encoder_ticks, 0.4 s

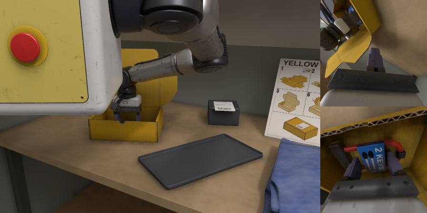R joints 68 24 -96 84 72 -74 70, 531 -97 40, -1 0 -100, 12 99 0, 66. L joints 56 20 -44 61 89 -84 -22, 642 110 167, -8 -70 -71, 70 46 -54, 0. Torso joints 392. Base. Camera -416 -222 417, 95 1 -31, 0 -100 -1
2826,2324,952,3002,2862,1212,2846,66,2680,2276,1548,2738,3057,1097,1794,0,392,0,0,2048

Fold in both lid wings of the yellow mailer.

2877,2389,983,3113,2890,1165,2860,26,2680,2273,1547,2738,3056,1098,1796,0,392,0,0,2048
